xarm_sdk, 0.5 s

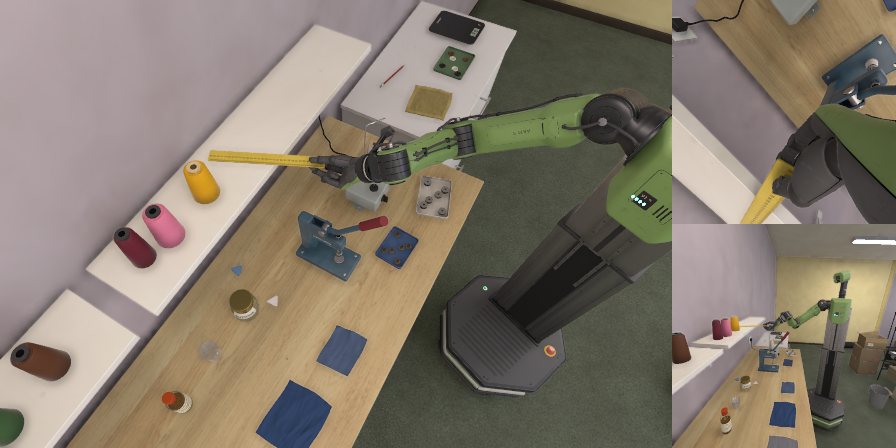R 531 -583 1290, 56 -83 2, -9 -9 -99, 0, tips 13 38 124, 22 52 125, 4 50 125, -10 43 56. Camera 881 -30 2124, -29 -40 -87, -78 62 -2
arm.set_servo_cartesian([531.0, -582.9, 1289.9, -88.6, -7.1, -146.4])
arm.set_gripper_position(0)
arm.move_thumb(13.4, 38.0, 123.7)
arm.move_index(21.6, 51.8, 125.0)
arm.move_middle(3.5, 50.2, 124.7)
arm.move_ring(-9.9, 43.0, 55.6)

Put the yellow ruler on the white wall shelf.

arm.set_servo_cartesian([530.8, -583.0, 1290.1, -88.6, -7.1, -146.3])
arm.set_gripper_position(173)
arm.move_thumb(13.6, 25.7, 123.9)
arm.move_index(21.6, 65.2, 125.1)
arm.move_middle(3.3, 64.6, 124.8)
arm.move_ring(-9.9, 42.0, 59.6)
